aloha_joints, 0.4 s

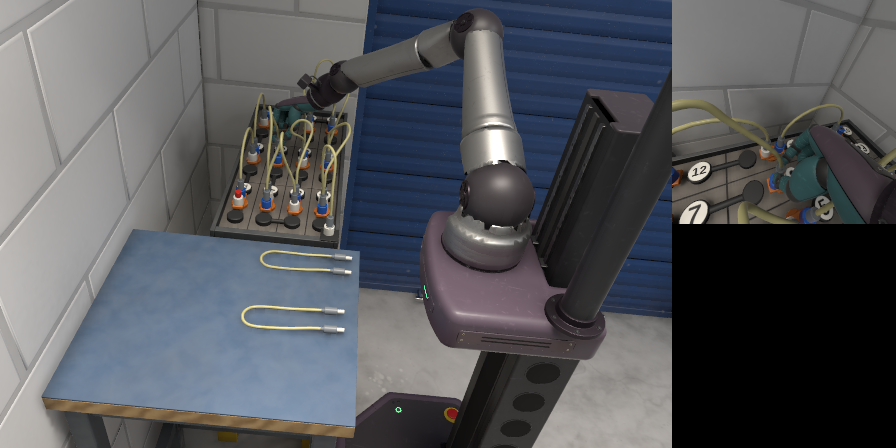R joints 86 64 42 75 0 25 -24, 475 -487 81, 27 32 -91, 77 -64 0, 2, tips 15 34 124, 16 58 125, 6 45 63, -10 43 56, -22 42 51. Torso joints 716. Base. Camera 332 763 792, -2 -79 -61, -100 -5 9
[1.500, 1.112, 0.740, 1.304, 0.001, 0.429, -0.419, 0.02, 0.015, 0.034, 0.124, 0.016, 0.058, 0.125, 0.006, 0.045, 0.063, -0.010, 0.043, 0.056, -0.022, 0.042, 0.051, 0.716, 0.000, 0.000, 0.000]

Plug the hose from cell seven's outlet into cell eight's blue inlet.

[1.471, 1.114, 0.710, 1.281, 0.004, 0.456, -0.384, 0.00, 0.017, 0.052, 0.118, 0.019, 0.042, 0.118, 0.006, 0.045, 0.063, -0.010, 0.043, 0.056, -0.022, 0.042, 0.051, 0.716, 0.000, 0.000, 0.000]
